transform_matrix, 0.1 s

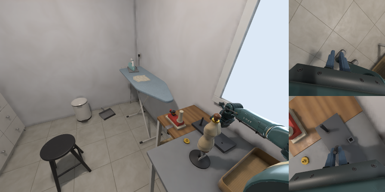R 482 -636 896, 33 -10 -94, -24 -97 1, 11. L 61 353 487, 21 -1 -98, 49 -86 12, 15. Base. Camera 114 -29 1450, 81 -28 -51, -33 -95 0
right matrix: 0.910 -0.245 0.335 0.482 -0.224 -0.970 -0.098 -0.636 0.348 0.014 -0.937 0.896; gripper: 0.011
left matrix: 0.844 0.491 0.215 0.061 0.505 -0.863 -0.012 0.353 0.180 0.119 -0.977 0.487; gripper: 0.015
base: 0.000 0.000 0.000

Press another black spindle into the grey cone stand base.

right matrix: 0.910 -0.245 0.334 0.482 -0.225 -0.969 -0.098 -0.636 0.348 0.014 -0.938 0.895; gripper: 0.000
